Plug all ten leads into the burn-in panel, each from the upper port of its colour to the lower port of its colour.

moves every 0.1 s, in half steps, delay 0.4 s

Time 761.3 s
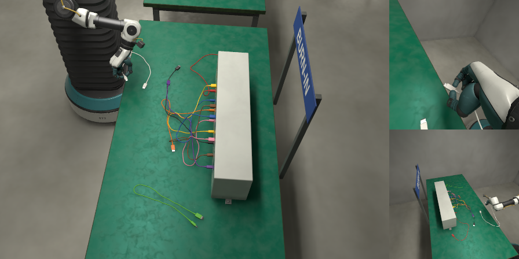C555 R425809537517596476419500442003t518533607i518555609m506545562r490543556l478542551e362756590

B494483509
B493481511
B492480511
B492478512
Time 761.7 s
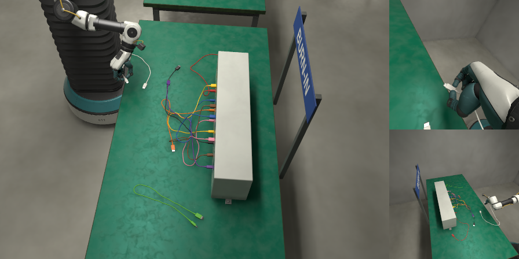C555 R426810534517596477420500441003t518533607i518555609m506545562r490543556l478542551e362756586

B491475513
B490473514
B490472515
B490470516
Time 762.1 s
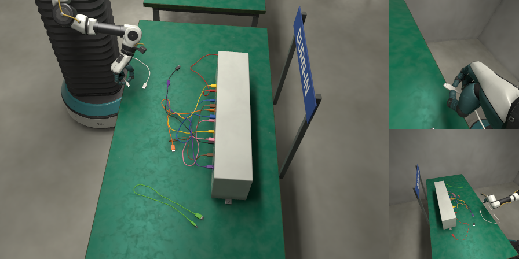C555 R428809529518596477421500439003t518533607i518555609m506545562r490543556l478542551e362756578

B489468517
B488468517
B488466518
B487464519
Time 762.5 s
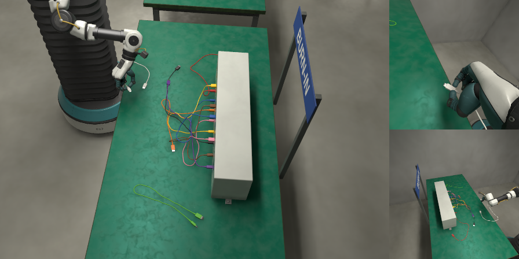C555 R430809521518596478424500435003t518533607i518555609m506545562r490543556l478542551e363756567

B487463519
B486462520
B486461521
B486461521
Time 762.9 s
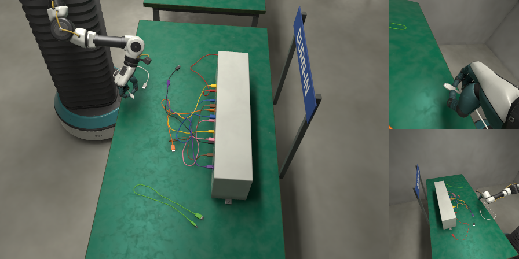C555 R435809510520596479427500431003t518533607i518555609m506545562r490543556l478542551e365756553

B486459521
B486459522
B485458522
B485457522
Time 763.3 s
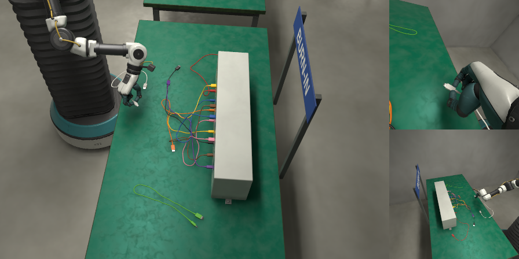C555 R440809500521596480431500427003t518533607i519555609m506545562r490543556l478542551e368756538

B485457522
B485458523
B485457523
B485457523
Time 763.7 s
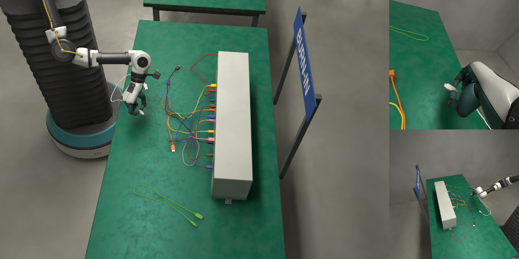C555 R448809487522596482437500423003t518533607i519555609m506545562r490543556l478542551e373756521

B485457523
B485457523
B485457523
B485458522
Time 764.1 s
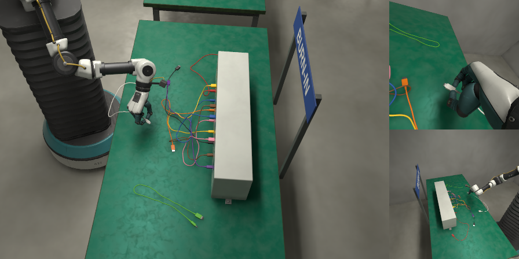C555 R455809475523596483442500418003t518533607i519555609m506545562r490543556l478542551e378756504

B485459522
B486459522
B486460521
B486461520
